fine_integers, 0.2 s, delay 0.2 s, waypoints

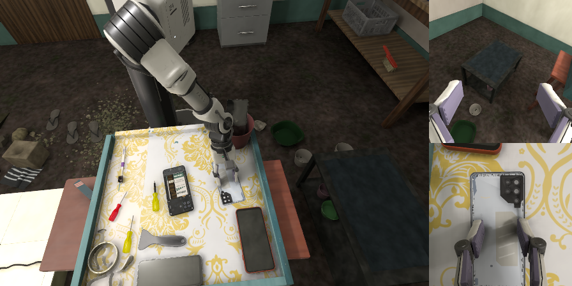R 511 -520 862, 24 -35 -91, -82 -57 0, 46. L 590 319 1180, 72 -54 -43, -54 -83 14, 96. Camera 615 -863 1562, -23 54 -81, 94 34 -3
51147,-52042,86159,25592,-13322,5712,4595,59029,31887,117978,22854,-5634,13696,9600

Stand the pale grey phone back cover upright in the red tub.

48988,-53080,85977,26217,-12360,5836,4596,59089,31861,117967,22873,-5633,13701,9600
